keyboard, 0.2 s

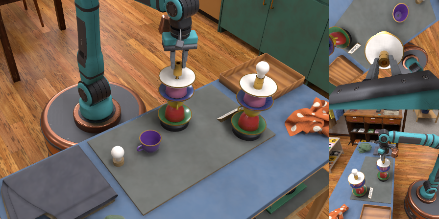R 67 736 1046, 0 100 0, -98 0 -17, 28. Camera 1022, 2 67 74, 100 -3 0

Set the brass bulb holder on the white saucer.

> f1 x28
